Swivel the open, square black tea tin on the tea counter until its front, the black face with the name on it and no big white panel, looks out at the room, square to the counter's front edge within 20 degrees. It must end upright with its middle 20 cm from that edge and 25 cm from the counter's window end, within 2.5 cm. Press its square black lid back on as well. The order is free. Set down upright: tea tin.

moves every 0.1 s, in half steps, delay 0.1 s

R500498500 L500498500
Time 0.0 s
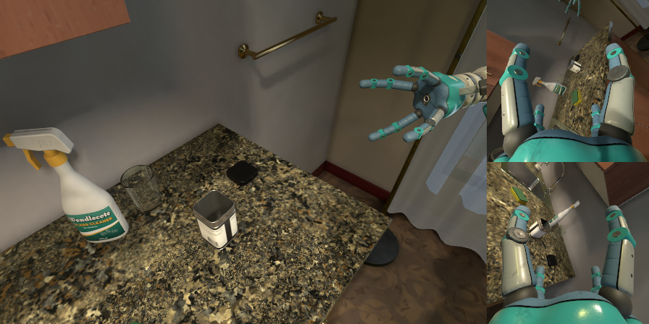C543 R558569352402507482481487597126t500427623i572500623m500572623r428500623e646615326 L498578203514507599596524485126t500573623i573500623m500427623r427500623e548614134

Ri502500499r498500499
Ri509500496r491500496
Ri512500494r488500494
Ri519500488r481500488
Ri515500490r485500490
Ri511500492r489500492
Ri507500495r493500495
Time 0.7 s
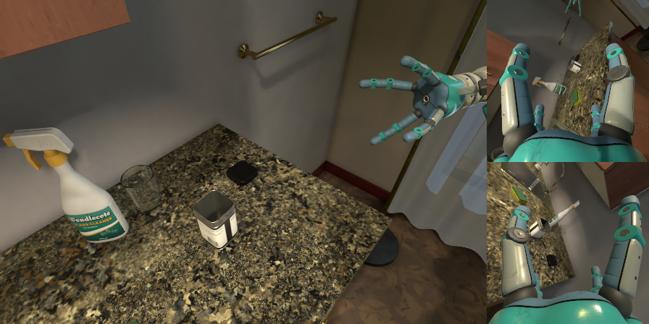C543 R558569352402507482481487597126t500427623i592500612m500572623r408500612e646615326 L498578203514507599596524485126t500573623i573500623m500427623r427500623e548614134

hold
Rt500501500m500499500
R493500500501498498500t500505500m500495500
R478502500501496496500
R457508499502490489500t500502500m500499500
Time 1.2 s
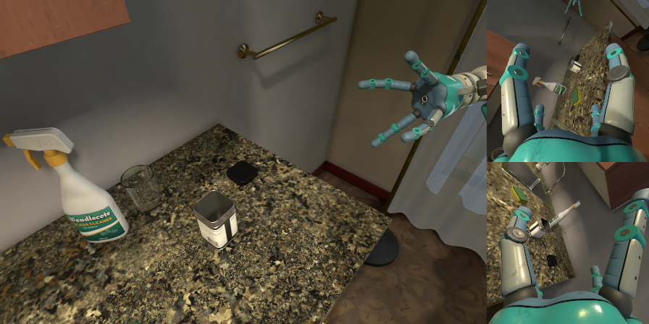C543 R556569352402509480479487597123t500431623i595500610m500568624r405500610e645614328 L498578203514507599596524485126t500573623i573500623m500427623r427500623e548614134

R435512496505486486500t500508502i500500499m500488503r500500499
R417518497505482482500t500501500i501500499m500499500r499500499
R407522497506480480500t500507502i500500499m500488502r500500499
R405524497508478478500t500513502i499500501m500479502r501500501
R406526496508478478500t500498499i503500497m500504498r497500497
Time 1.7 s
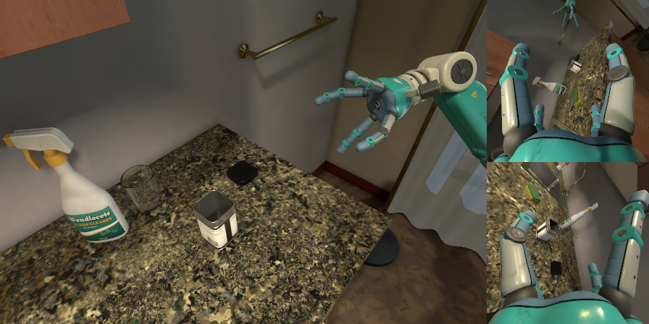C543 R534575351410526465460487591103t500440625i592500612m500556626r408500612e632607348 L498578203514507599596524485126t500573623i573500623m500427623r427500623e548614134

R406528496508480478500i503500497r497500497
R407532494506480480500
R407536494508478478500i502500498r498500498
R409538495508478478500i502500498r498500498
R411540495508480478500i502500498r498500498
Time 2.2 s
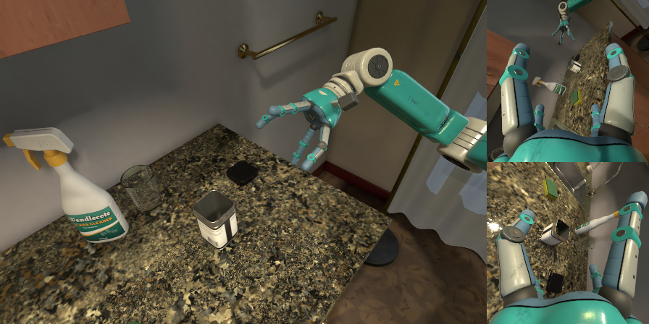C543 R509586349426545450440491580119t500434623i592500612m500566623r408500612e609596363 L498578203514507599596524485126t500573623i573500623m500427623r427500623e548614134

R415546493506480480500i502500498m500501500r498500498
R424546494506482480500
R434546493505482482500
R450538495505486486500
R466528496504492491500
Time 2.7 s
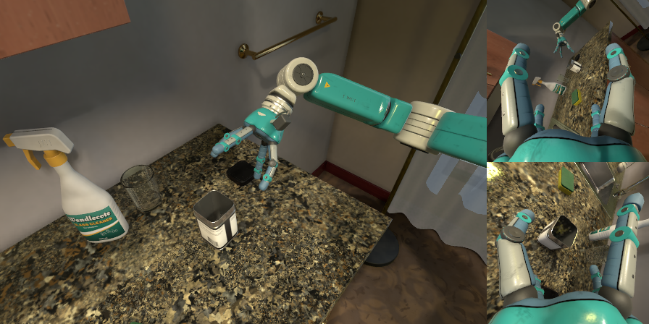C543 R490599346445559441426499567120t500433623i590500614m500567623r410500614e586589366 L498578203514507599596524485126t500573623i573500623m500427623r427500623e548614134

R484514499502496494500
R496504499
hold
hold
hold
hold
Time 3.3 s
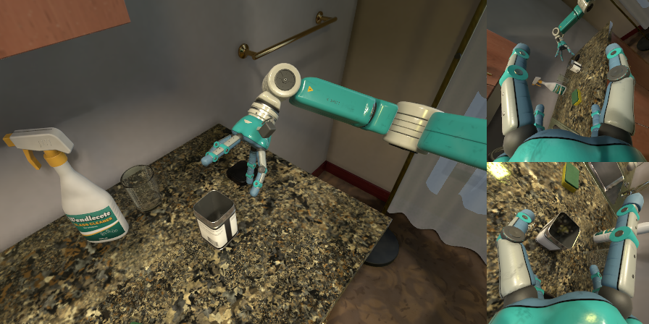C543 R487601346448561440425500566120t500433623i590500614m500567623r410500614e583589365 L498578203514507599596524485126t500573623i573500623m500427623r427500623e548614134

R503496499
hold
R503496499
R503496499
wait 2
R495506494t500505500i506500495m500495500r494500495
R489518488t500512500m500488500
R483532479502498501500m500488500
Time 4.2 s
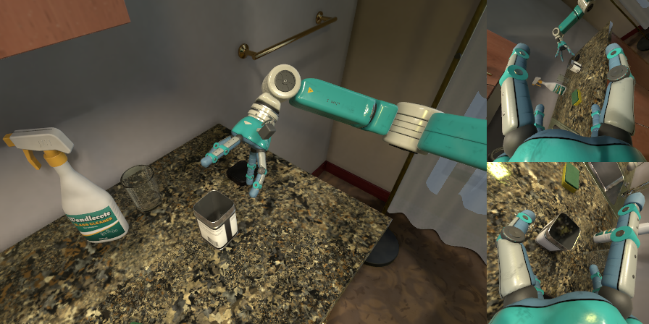C543 R486603345448561440425500566110t500438623i593500611m500562623r407500611e582590365 L498578203514507599596524485126t500573623i573500623m500427623r427500623e548614134

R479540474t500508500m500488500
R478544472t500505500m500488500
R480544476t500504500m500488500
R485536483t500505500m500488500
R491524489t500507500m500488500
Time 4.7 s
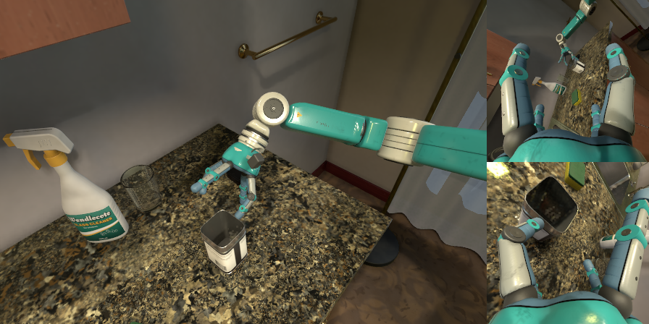C543 R481614338448561440424500565082t500449623i596500609m500544623r404500609e579595361 L498578203514507599596524485126t500573623i573500623m500427623r427500623e548614134

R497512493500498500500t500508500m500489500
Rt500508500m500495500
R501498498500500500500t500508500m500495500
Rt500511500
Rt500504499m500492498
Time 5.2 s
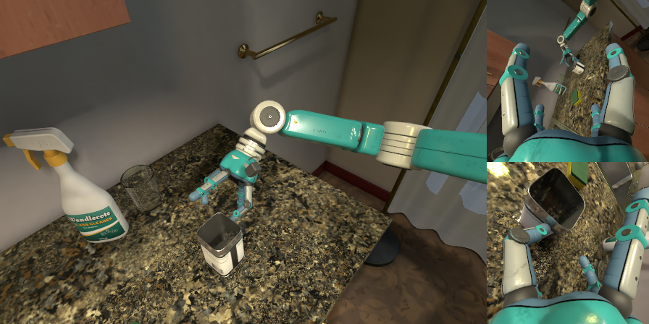C543 R480616337449561440424500565060t500461623i596500609m500534623r404500609e578596360 L498578203514507599596524485126t500573623i573500623m500427623r427500623e548614134

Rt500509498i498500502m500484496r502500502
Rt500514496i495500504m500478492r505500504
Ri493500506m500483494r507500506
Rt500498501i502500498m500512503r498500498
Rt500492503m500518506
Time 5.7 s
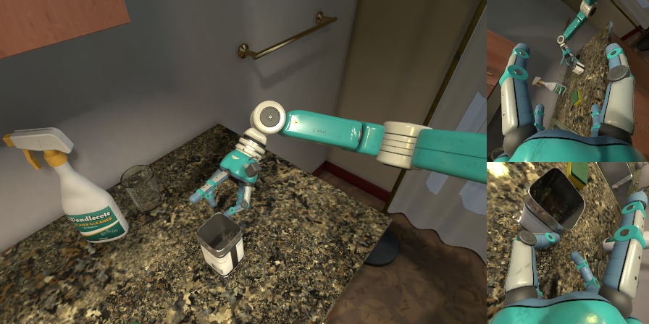C543 R480616337449561440424500565027t500475620i592500612m500516618r408500612e578596360 L498578203514507599596524485126t500573623i573500623m500427623r427500623e548614134

hold
hold
R512490508t500496500i503500497m500506500r497500497
R523482513t500489500m500512500
R530474506t500481500i503500497m500520500r497500497
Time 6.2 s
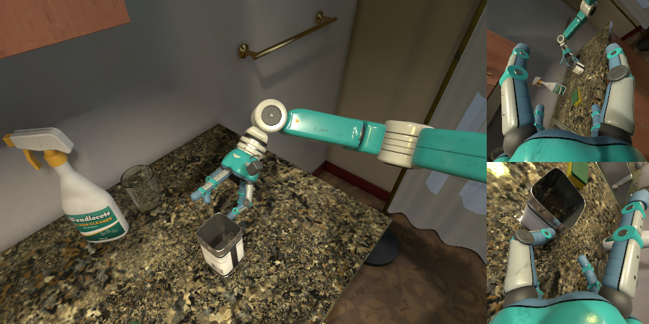C543 R482614339449561440424500565059t500464623i594500611m500536623r406500611e580595361 L498578203514507599596524485126t500573623i573500623m500427623r427500623e548614134

R533470494t500476500i502500498m500525500r498500498
R531468480t500481500m500520500e524498507
R524472468
R514476461i502500498r498500498
R504482459501502498500
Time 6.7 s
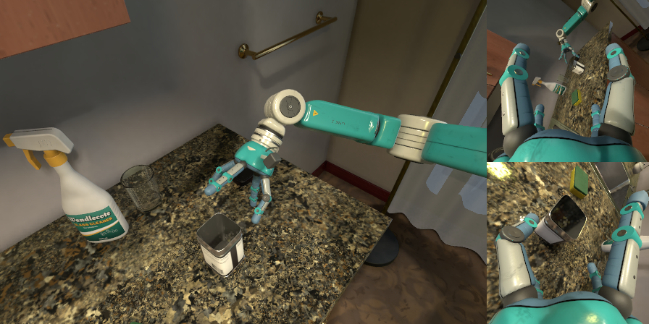C543 R489607333448561440424499565108t500439623i593500612m500561623r407500612e586594363 L498578203514507599596524485126t500573623i573500623m500427623r427500623e548614134

R496490463i502500498r498500498
R490496472i502500498r498500498
R491498484i502500498r498500498
Ri502500498r498500498
hold
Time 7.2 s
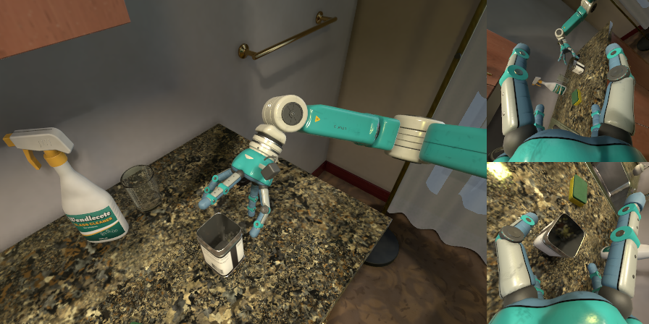C543 R487607327449562441424500566109t500438623i590500613m500561623r410500613e584594363 L498578203514507599596524485126t500573623i573500623m500427623r427500623e548614134

hold
R496508495t500509500i506500495m500492500r494500495
R490520486t500512500m500489500
R485530480t500511500m500489500
R483536479t500506500m500489500
R485530483t500504500m500488500
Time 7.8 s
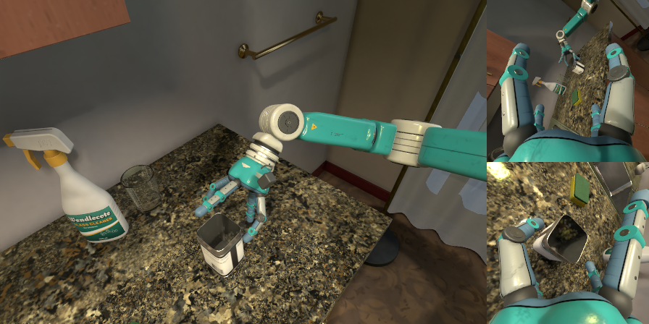C543 R485612324449562441424500565088t500450623i595500609m500551623r405500609e582597361 L498578203514507599596524485126t500573623i573500623m500427623r427500623e548614134

R492522487t500504500m500488500
R497510493t500506500m500488500
Rt500507500m500495500
R500498500t500509500m500499500
Rt500503500m500497500
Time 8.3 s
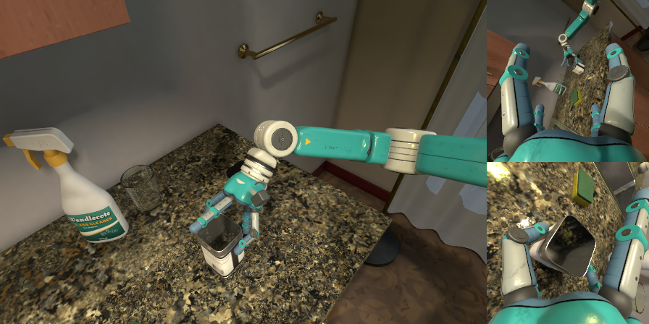C543 R483616321449562441424500565066t500458623i596500609m500537623r404500609e581599359 L498578203514507599596524485126t500573623i573500623m500427623r427500623e548614134

Rt500506499i499500501m500487497r501500501
Rt500511497i496500503m500477493r504500503
Rt500516496i494500505m500474491r506500505
Rm500476492
Rt500518496i495500504m500475492r505500504
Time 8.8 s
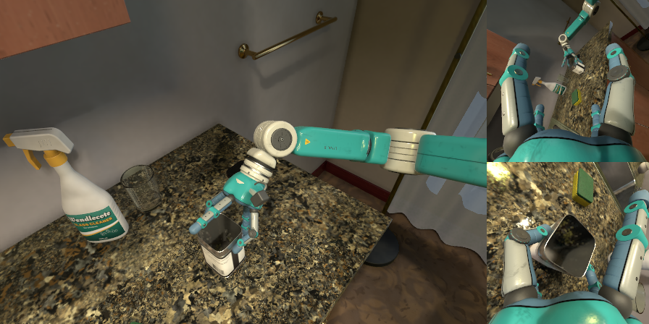C543 R483616321449562441424500565062t500459623i592500612m500534623r408500612e581599359 L498578203514507599596524485126t500573623i573500623m500427623r427500623e548614134

Ri495500504r505500504
Ri494500504r506500504
hold
R503496499
R504488501499502502500t500518495i496500502r504500502
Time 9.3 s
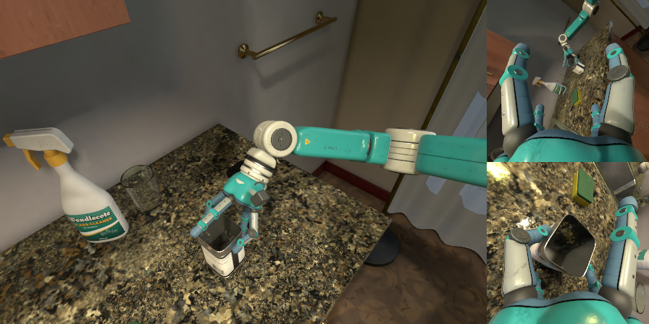C543 R483616321449562441424500565061t500460623i584500618m500534623r416500618e581599359 L498578203514507599596524485126t500573623i573500623m500427623r427500623e548614134

R504480501499508502500i495500503r505500503
R506476502500514500500
R509476504500522500500i496500502m500475491r504500502
R514480507500528500500e530502506
R518482510500532500500
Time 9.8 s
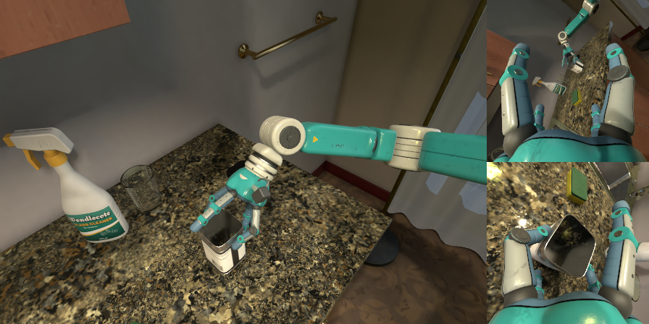C543 R484612322441562448434500575061t500460623i579500621m500535623r421500621e585598361 L498578203514507599596524485126t500573623i573500623m500427623r427500623e548614134

R521486512500534500500i498500501r502500501
R523488513500536500500
R523492513500536500500
R523492513499536502500
R523496513500534500500
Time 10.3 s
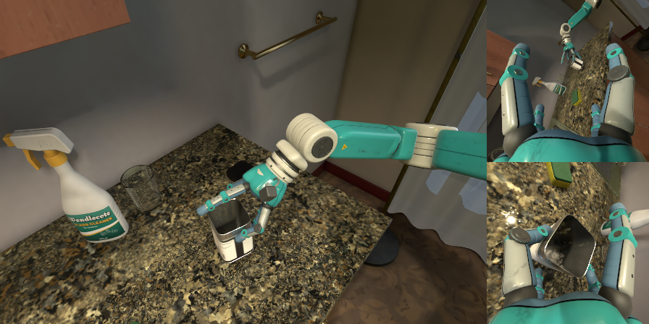C543 R489610326428562470461500592061t500460623i577500622m500535623r423500622e594599362 L498578203514507599596524485126t500573623i573500623m500427623r427500623e548614134

R524500511500534500500
R523500513500536500500
R523500513500536500500e511532476
R521504512500534500500e508534474
R519508511500534500500e506530477
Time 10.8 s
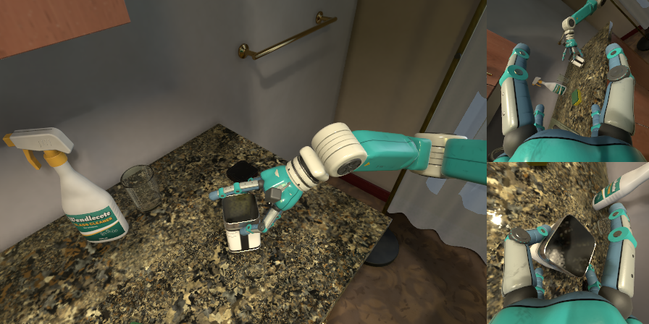C543 R495610331422562495494500600061t500460623i576500622m500535623r424500622e599606357 L498578203514507599596524485126t500573623i573500623m500427623r427500623e548614134

R514510507500530500500
R509510504500524500500
R506508502500518500500
R504504501500512500500
R503500499
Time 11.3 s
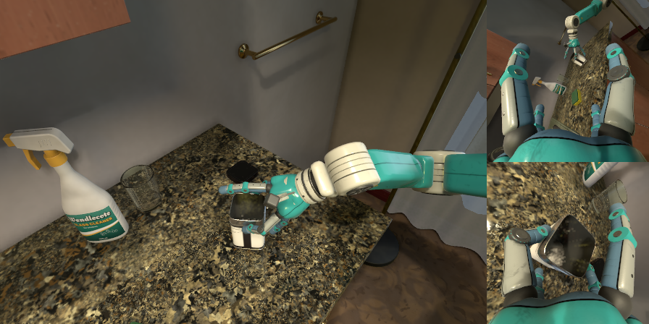C543 R497613333423562513517500599061t500460623i576500622m500535623r424500622e598611353 L498578203514507599596524485126t500573623i573500623m500427623r427500623e548614134

hold
hold
R500504500
R500512500
R503514499
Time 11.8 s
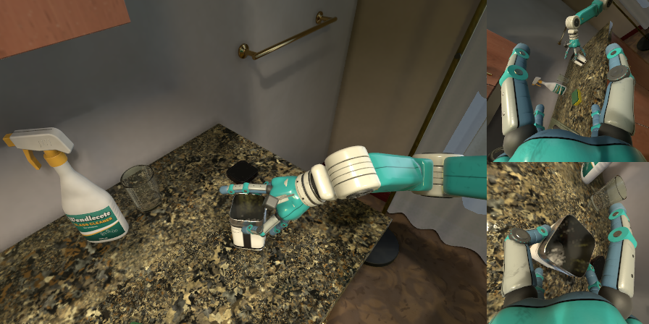C543 R497614333423562514518500598061t500460623i576500622m500535623r424500622e598612352 L498578203514507599596524485126t500573623i573500623m500427623r427500623e548614134

R502510501
R502504501
hold
hold
Rt500514497i499500500m500478493r501500500
Rt500503502m500491500
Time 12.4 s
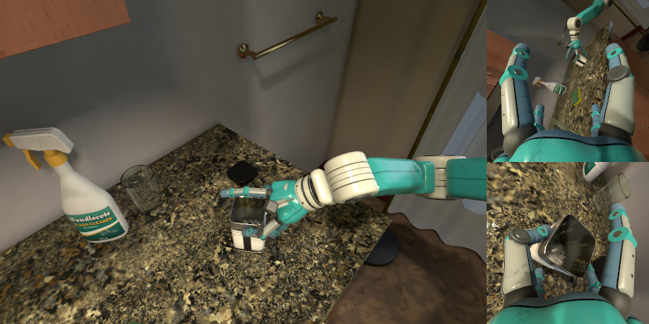C543 R497616333422562514518500598062t500459623i575500622m500535623r425500622e599612352 L498578203514507599596524485126t500573623i573500623m500427623r427500623e548614134

Rt500486504i498500501m500514504r502500501
Rt500473501i498500501m500531502r503500501
R500502500t500471498i497500501m500536498
Rt500482497i498500501
Rt500492498m500514496
Rt500496499
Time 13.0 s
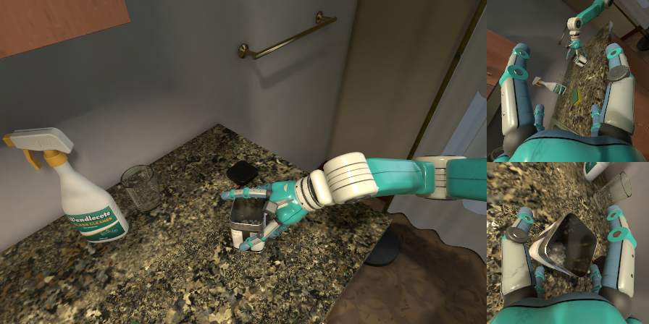C543 R497617333423562514518500598126t500429624i573500623m500570624r428500623e600612352 L498578203514507599596524485126t500573623i573500623m500427623r427500623e548614134

Rt500497499
R504490498t500505500i495500500m500495500r505500500
R511474498502500501500t500506500
R519454501502502501500m500495500r505500500
R526436508498502499500i498500501m500497501r503500501
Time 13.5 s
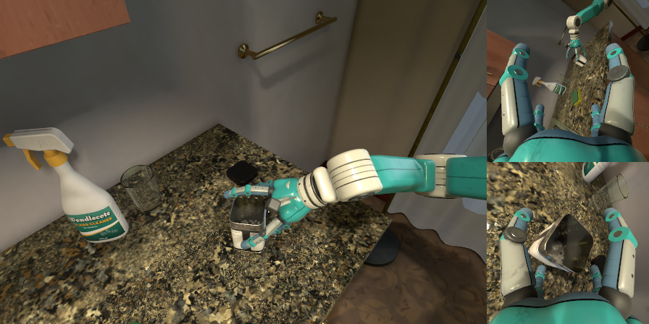C543 R499612333423562515518500598121t500433623i568500624m500567623r433500623e599611353 L498578203514507599596524485126t500573623i573500623m500427623r427500623e548614134

R523440523496506492500t500507502i489500503m500488503r511500503
R511460547491512482500t500501501i497500501m500496501r503500501e474470523
R500482560487516477500t500506502i489500502m500488502r512500502
R490498564487518474500t500497499i504500498m500506498r495500498
R487506561485518473500
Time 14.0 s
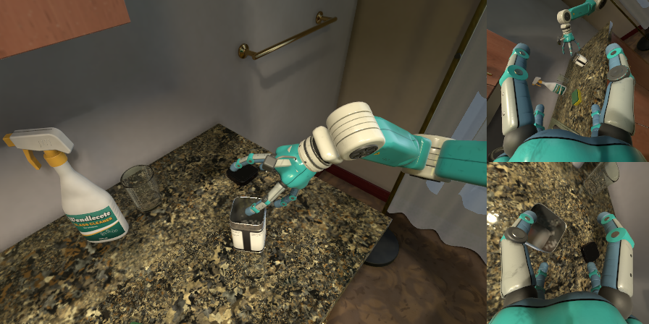C543 R501604345436575517529504596107t500437625i560500626m500558625r442500625e593602359 L498578203514507599596524485126t500573623i573500623m500427623r427500623e548614134

R485508560485520473500
R485508560487520474500
R485508560487518474500e464460517
R485508560487518474500e468452519
R486510563487518474500e465454515
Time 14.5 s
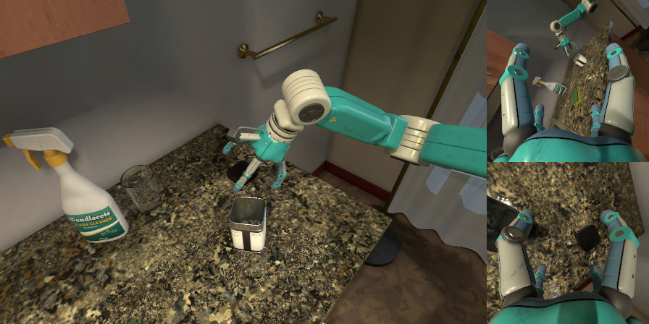C543 R497608361460590515547507588119t500433624i566500624m500566623r434500623e582592364 L498578203514507599596524485126t500573623i573500623m500427623r427500623e548614134

R487512561487518474500e464450514
R485514560487518474500e458454508
R486516559485518475500e451468498
R487524557485518475500e443480487
R489532551488518475500
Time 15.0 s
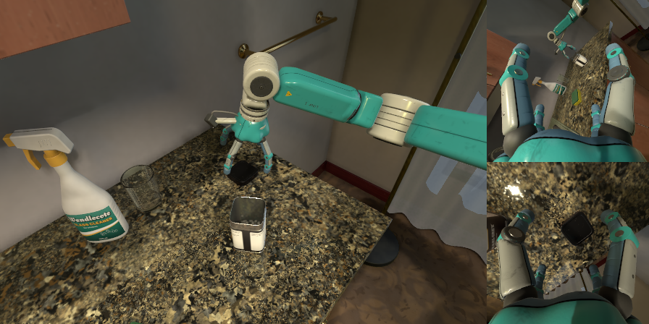C543 R494614377486599506562504579119t500433623i566500624m500566623r434500623e570582364 L498578203514507599596524485126t500573623i573500623m500427623r427500623e548614134

R492536540489516478500
R495536528492512483500 L503498499
R500532514495506489500
R501522506498504496500
hold
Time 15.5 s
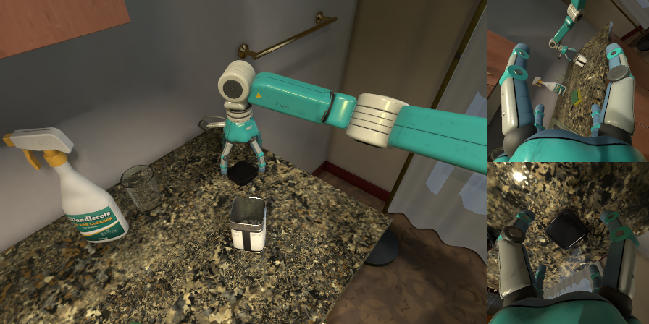C543 R492623383500600500569500572119t500433623i566500624m500566623r434500623e560580360 L498578203514507599596524485126t500573623i573500623m500427623r427500623e548614134

hold
hold
R500508500t500509500i493500500m500492500r508500500
R498518499t500512500i489500500m500488500r512500500
R498528496500502500500t500511500i489500500m500488500r512500500
R498532496500504500500t500507500i489500500m500488500r511500500
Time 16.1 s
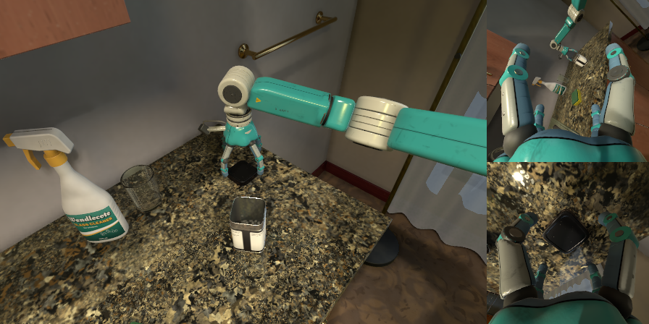C543 R492626383500600500569500572102t500442624i558500624m500558623r442500623e560582359 L498578203514507599596524485126t500573623i573500623m500427623r427500623e548614134

R499534497t500504500i489500500m500488500r512500500
R501534498500502500500t500504500i489500500m500488500r512500500
R501528498500502500500t500506500i489500500m500488500r512500500
R500520500t500508500i489500500m500494500r510500500
R502508501500502500500t500509500i495500500m500495500r505500500
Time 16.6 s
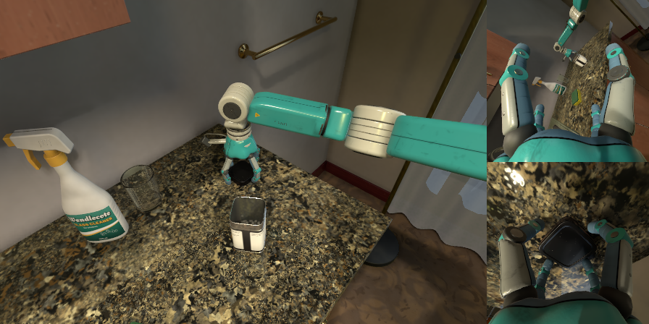C543 R491635382500600500571500570077t500451624i544500624m500541623r458500623e559584358 L498578203514507599596524485126t500573623i573500623m500427623r427500623e548614134

Rt500508500i501500500m500501500r501500500
Rt500503500i498500500m500499500r501500500
Rt500507499i486500498m500486498r514500498
Rt500515496i474500493m500474493r526500493
Rt500521494i466500488m500467488r534500489
Ri467500489m500468489
Ri468500490r532500490
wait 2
R501490498
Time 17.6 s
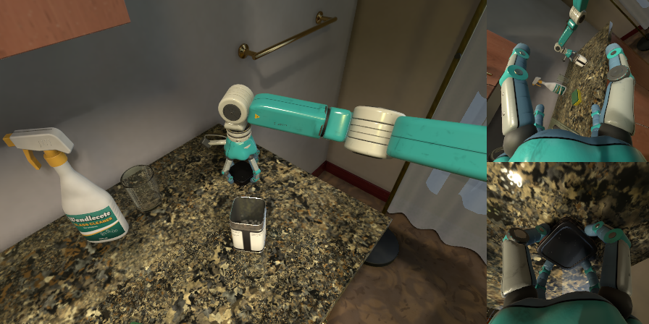C543 R491635383500600500572500570068t500458623i541500623m500539623r459500622e559584358 L498578203514507599596524485126t500573623i573500623m500427623r427500623e548614134

R501474498500496500500
R502446494500490500500
R504424488499484502500e503480509
R504410481501480503500e507472515
R504406473502476501500e511450522
